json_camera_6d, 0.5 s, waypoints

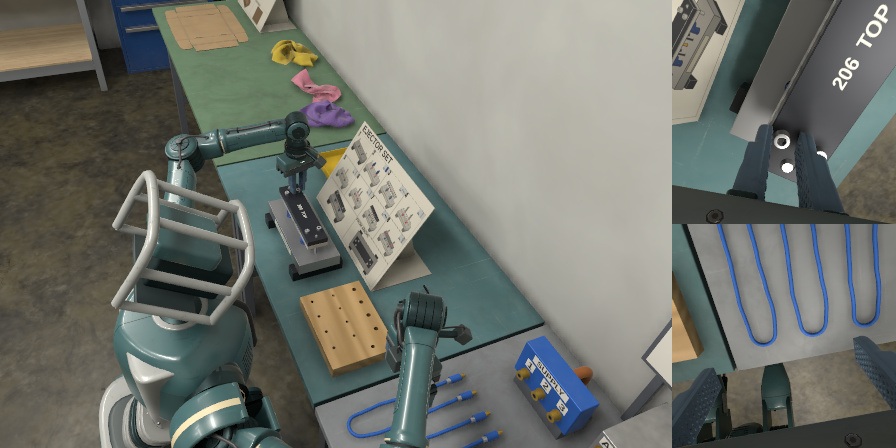R 130 294 1004, -5 73 69, 40 64 -66, 110. L -111 -106 1560, -4 73 68, -80 38 -46, 20. Base. Camera 1140, 5 -73 -68
{"right": {"position": [0.130, 0.294, 1.004], "rotation": [0.917, -0.240, 0.317, 0.395, 0.644, -0.655], "gripper": 0.110}, "left": {"position": [-0.111, -0.106, 1.560], "rotation": [0.598, 0.566, -0.567, -0.800, 0.384, -0.461], "gripper": 0.020}, "base": [0.000, 0.000, 0.000]}

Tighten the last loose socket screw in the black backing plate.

{"right": {"position": [0.131, 0.294, 1.004], "rotation": [0.917, -0.240, 0.317, 0.395, 0.644, -0.655], "gripper": 0.110}, "left": {"position": [-0.111, -0.106, 1.560], "rotation": [0.986, -0.076, 0.148, 0.160, 0.679, -0.717], "gripper": 0.020}, "base": [0.000, 0.000, 0.000]}
